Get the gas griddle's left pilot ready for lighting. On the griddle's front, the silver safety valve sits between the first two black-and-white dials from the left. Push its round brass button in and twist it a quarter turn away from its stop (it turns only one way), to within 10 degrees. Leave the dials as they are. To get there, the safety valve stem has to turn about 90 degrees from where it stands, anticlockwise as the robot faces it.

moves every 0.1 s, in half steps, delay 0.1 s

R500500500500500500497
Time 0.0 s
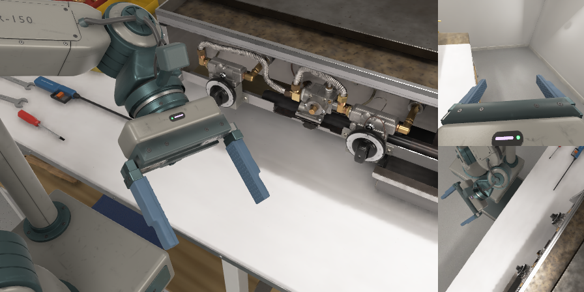C547 R490594310544546423422477442110e398536307

R504506504504498500500
R510514510510496498495
R515522516518494499500
R521532523524490499494
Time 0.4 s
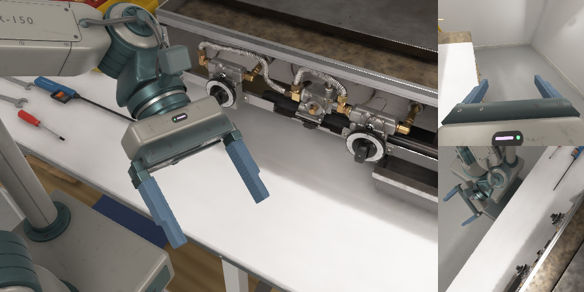C547 R492596312546551427423482439102e398536307

R529538529530488499500
R531544535532486499494
R535548539534486497500
R537550541536486497494
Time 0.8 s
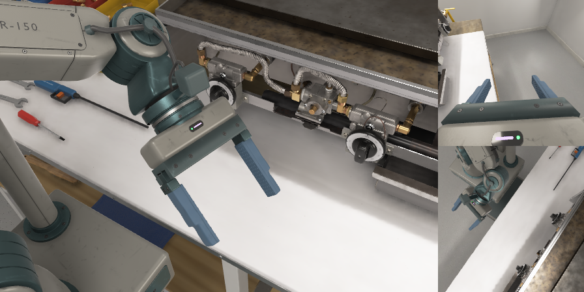C547 R499605319553565445429497429090e399535307

R539550543538488499500
R541550545538488501494
R542554551538490499500
R542556555538490499494
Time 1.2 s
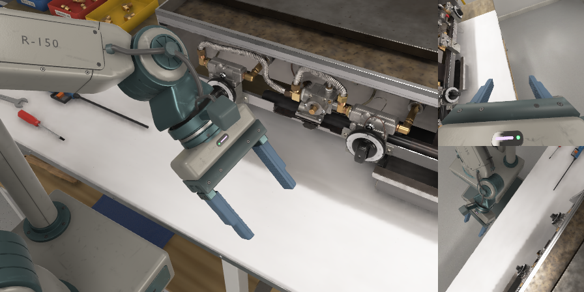C547 R507616329557576468435518426078e403535309

R544558559538492499500
R546560563538492499494
R548562568538492497500
R550564570538494495494
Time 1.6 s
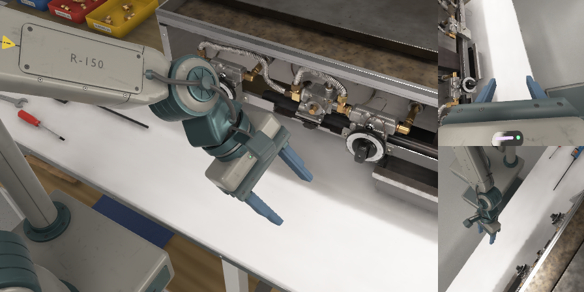C547 R517628342559581493440538430066e414535315

R548564574538496495500
R548562576538496495494
R542552579536498495500
R531544585532500497500
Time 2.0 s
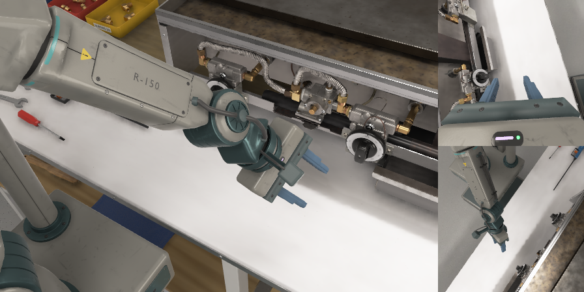C547 R527641357562577516443557442054e429538324

R521532589530500495494
R509518580530496491500e510520576
R502506566530492485494e502516556
R499498544531490481500
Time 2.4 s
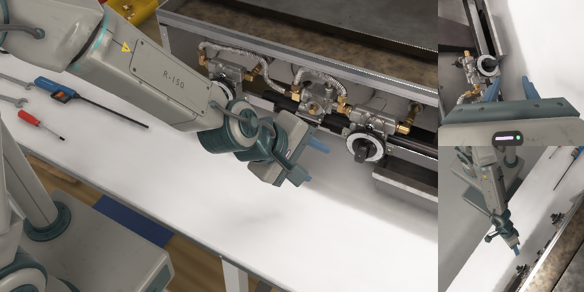C547 R530645374565568533448572454042e433542339

R497496536531488479494
R495494530529486477500
R495494528529486477494
R495492528529486479500
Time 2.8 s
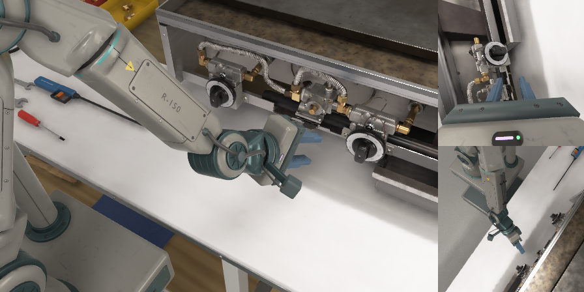C547 R529644381571548552465587467030e436545345

R495490528529484479500
R493490526527482479500
R493488524527480479500
R493488522525478481500
